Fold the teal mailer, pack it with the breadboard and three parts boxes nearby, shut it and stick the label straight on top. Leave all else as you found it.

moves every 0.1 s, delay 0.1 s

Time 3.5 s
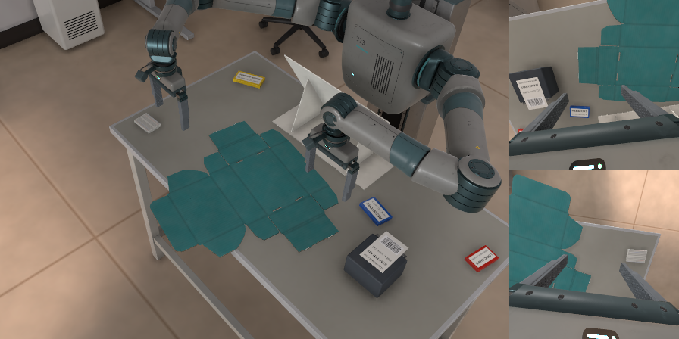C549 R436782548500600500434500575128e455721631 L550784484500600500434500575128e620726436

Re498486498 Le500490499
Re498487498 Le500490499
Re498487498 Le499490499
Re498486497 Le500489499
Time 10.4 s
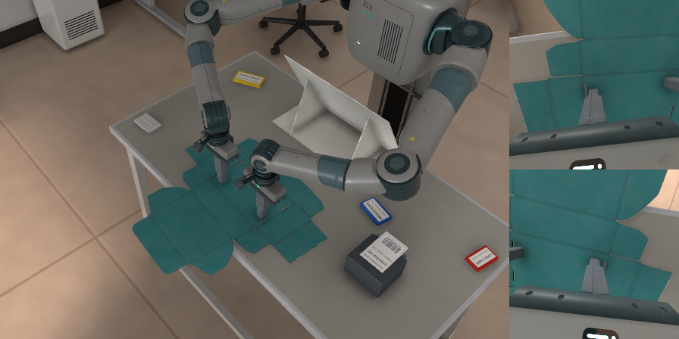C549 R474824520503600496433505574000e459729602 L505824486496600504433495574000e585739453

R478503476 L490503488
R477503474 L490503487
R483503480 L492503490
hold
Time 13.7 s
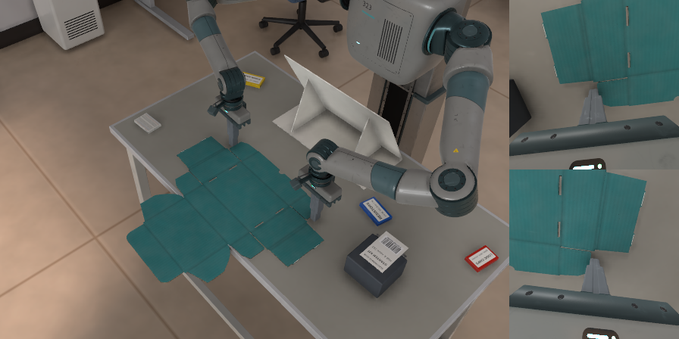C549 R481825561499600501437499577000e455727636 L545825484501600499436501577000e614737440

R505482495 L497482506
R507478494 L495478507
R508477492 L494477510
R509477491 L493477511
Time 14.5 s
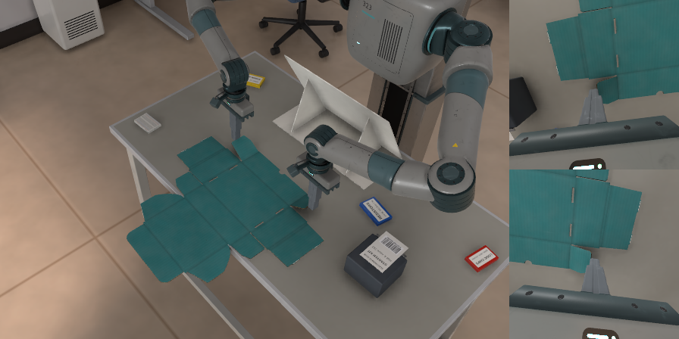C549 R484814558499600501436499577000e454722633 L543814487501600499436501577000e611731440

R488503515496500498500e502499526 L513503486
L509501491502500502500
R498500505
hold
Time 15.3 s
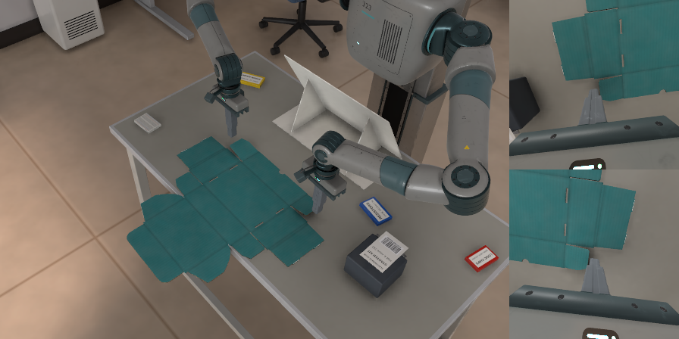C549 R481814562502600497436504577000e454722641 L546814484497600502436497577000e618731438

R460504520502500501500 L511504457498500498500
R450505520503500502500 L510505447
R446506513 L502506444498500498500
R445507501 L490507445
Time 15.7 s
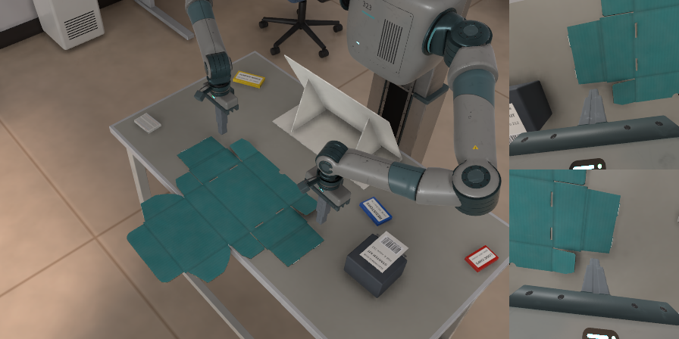C549 R470816567501600498436502577000e455721647 L548815473499600501436499577000e624730437

R446508490e498501486 L479508449
R448510483e497502477 L472509453
R459513482 L475513463
R476519487 L483519478
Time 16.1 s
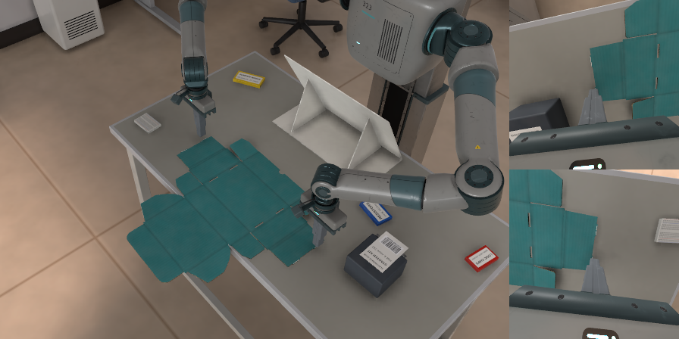C549 R452818565501600500436501577000e455721645 L543818455500600500436500577000e624730437

R492518492 L491519492
R500512496 L496513501
R503505496 L497506504
R504502496 L497502505
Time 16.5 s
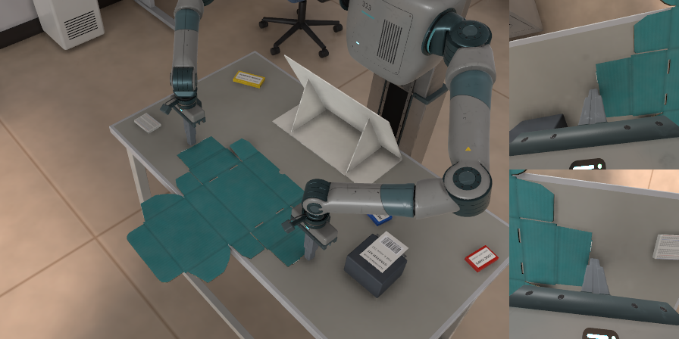C549 R446824561500600500436500577000e454724640 L539824450501600500436500577000e620733438

R504501496 L497501505
hold
R503497497 L498497503
R503491497 L498491503
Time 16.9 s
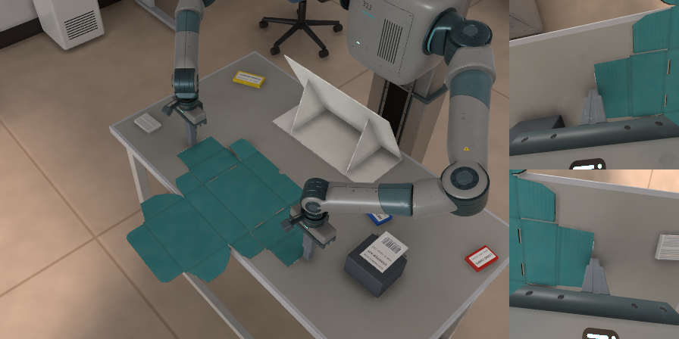C549 R447825561500600500436500577000e454724639 L538825451501600499436501577000e618733439

R504484496 L498484504
R506477495 L497477506
R508474493 L495474509
R510473490 L493474512
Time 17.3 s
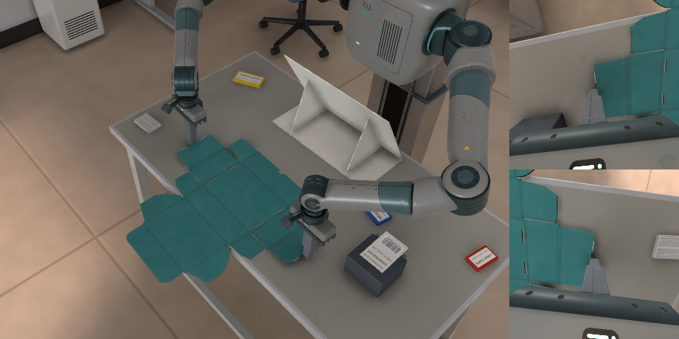C549 R447821560499600501436499577000e454722639 L538821451501600499436502577000e619731438

R511475488 L491476514
R513478486 L489478515e488490501
R513482486 L489482515e489491501
R513485486 L489485515e487493502
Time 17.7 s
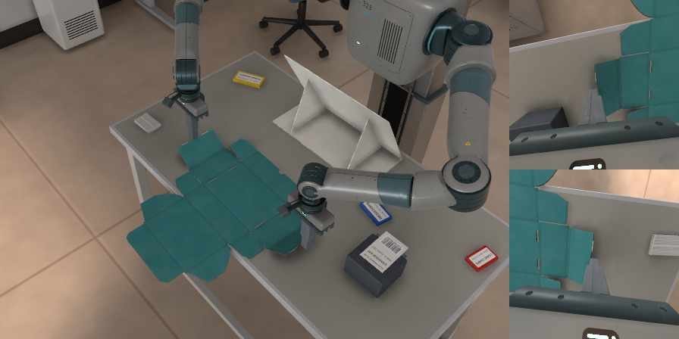C549 R449813558499600501436499577000e454719638 L536813453501600499436502577000e617727438

R506490494 L495490507
R495495508 L507495493
R482501509 L505501480
R471506495 L490506472
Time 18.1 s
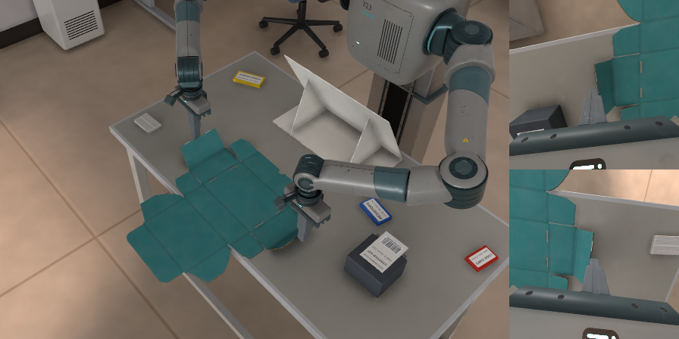C549 R451809556500600500436499577000e454717637 L534809455501600499436501577000e615725438

R465511478e499507468 L471512470
R462516465e500509454 L458516470
R468517458 L452517478
R481516452 L450515491
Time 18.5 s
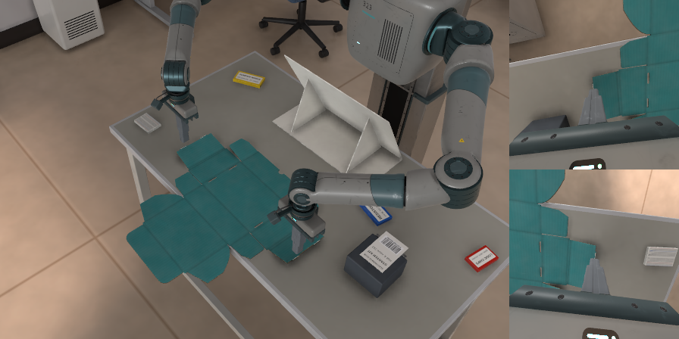C549 R440813551501600500436500577000e454719631 L527813446500600500436500577000e610727439

R496513449 L450514506
R509513449 L452513518
R513516457 L460516521
R511521471 L474521517
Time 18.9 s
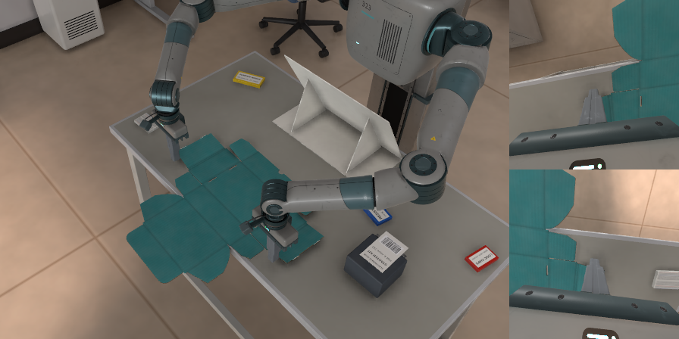C549 R437819533501600500436500577000e456724610 L509819446501600501436500577000e591731448

R507519484 L487520511
R506513493 L494513507
R506505495 L496505505
R505501496 L497501506
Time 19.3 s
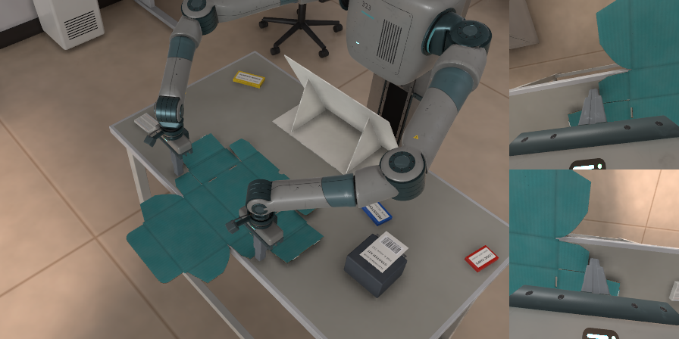C549 R439824527500600500436500577000e458727606 L504824449501600500436500577000e587734451

R505500496 L498500505
hold
R504497497 L498497504
R504492497 L498492505
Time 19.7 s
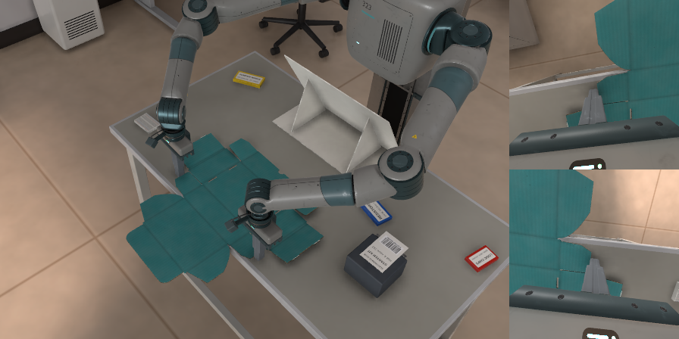C549 R440825527499600500436499577000e458728605 L503825450501600499436501577000e586735452

R505485496 L497485506
R506479494 L496479507
R508476492 L495476509
R509476491 L494476510
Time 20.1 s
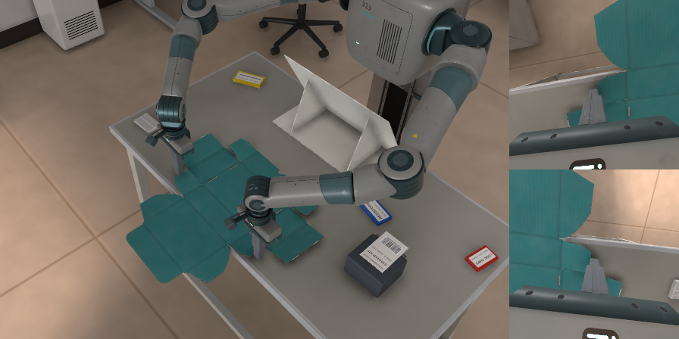C549 R440822526499600501436499577000e458726605 L503822450501600499436502577000e586733451

R510478490 L493479512
R511481489 L492482512
R505488495498500499500 L497488506502501502500
R495497508497500498500 L507497493503501503500
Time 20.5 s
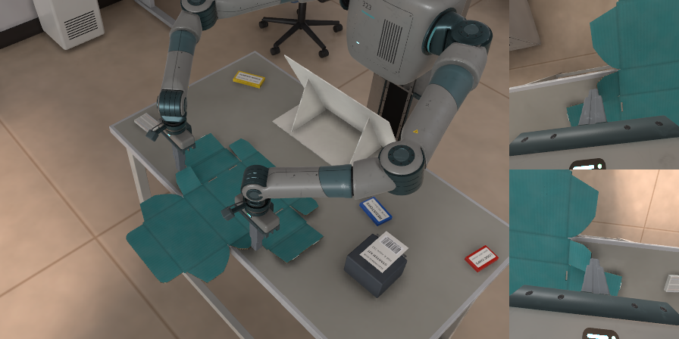C549 R442814524499600501436499577000e457722605 L501814452501600499436501577000e584729451

R489503515496500498500 L513503486503500504500
R490502515497501498500 L513502487
R496500508
hold
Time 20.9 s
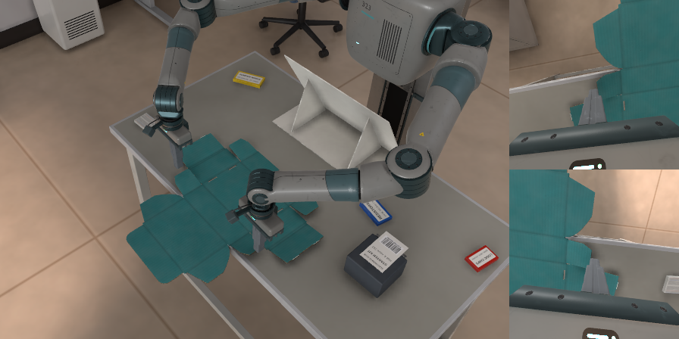C549 R439814527501600497436503577000e456723609 L503814450498600501436497577000e589730448

hold
hold
R513500486 L501509500501500500500
R525501471499500499500 L501519501
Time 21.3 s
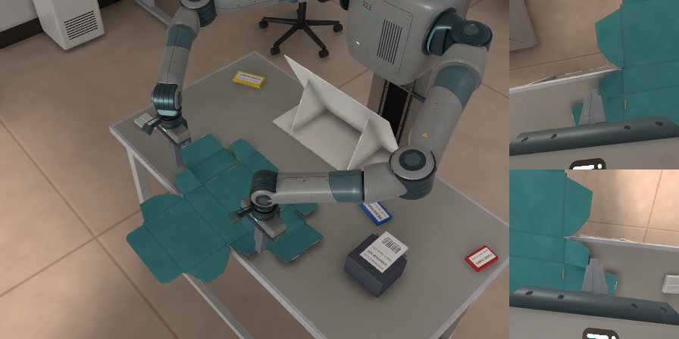C549 R439814527502600497436504577000e456723610 L504814449497600502436497577000e590730448

R535504459 L501527501501500501500
R537506455 L501528501501500501500
R538508454e516508454 L501520500
R539509455e518509453 L501510501
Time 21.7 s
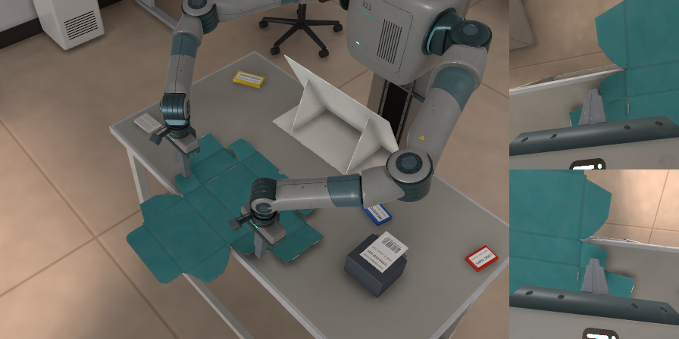C549 R448816517503600496437505577000e459725601 L504822449497600503436495577000e590734449

R537511458e519508456
R534513462e520512459
R523519474
R513523486 L500499501
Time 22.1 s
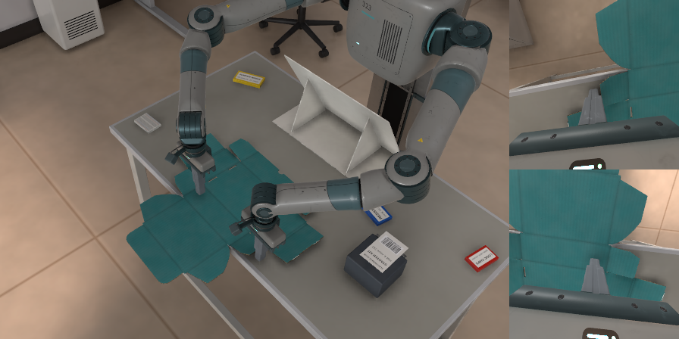C549 R460819502503600496437505577000e464727587 L504824449496600503436495577000e590736450

R505518496 L498499504501500501500
L495499508501500502500
R501507501
L497499504501500501500
